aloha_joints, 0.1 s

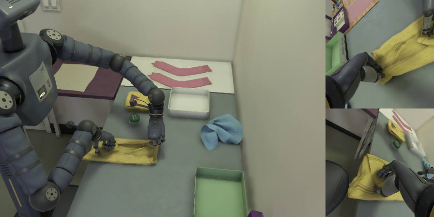R joints 33 27 -77 121 33 -68 12, 305 34 21, -2 -8 -100, 31 95 -8, 32, tips 15 23 124, 21 70 125, 4 70 125, -12 71 122, -27 73 110. L joints 58 29 -73 82 77 -68 -40, 531 93 43, -2 24 -97, -8 97 25, 0, tips 15 -37 126, 20 -53 126, 4 -51 127, -12 -47 122, -28 -49 109. Torso joints 738. Base. Camera 688 -962 1042, -8 79 -60, 99 11 1
[1.013, 0.508, -1.270, 1.423, 1.345, -1.193, -0.691, 0.00, 0.015, -0.037, 0.126, 0.020, -0.053, 0.126, 0.004, -0.051, 0.127, -0.012, -0.047, 0.122, -0.028, -0.049, 0.109, 0.581, 0.477, -1.343, 2.105, 0.570, -1.179, 0.205, 0.33, 0.015, 0.023, 0.124, 0.021, 0.070, 0.125, 0.004, 0.070, 0.125, -0.012, 0.071, 0.122, -0.027, 0.073, 0.110, 0.738, 0.000, 0.000, 0.000]

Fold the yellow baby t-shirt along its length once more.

[1.015, 0.486, -1.278, 1.398, 1.344, -1.197, -0.717, 0.00, 0.017, -0.061, 0.117, 0.020, -0.042, 0.122, 0.005, -0.042, 0.123, -0.012, -0.047, 0.122, -0.028, -0.049, 0.109, 0.583, 0.475, -1.344, 2.097, 0.574, -1.179, 0.202, 0.35, 0.015, 0.023, 0.124, 0.022, 0.072, 0.125, 0.004, 0.072, 0.126, -0.012, 0.071, 0.122, -0.028, 0.073, 0.110, 0.738, 0.000, 0.000, 0.000]
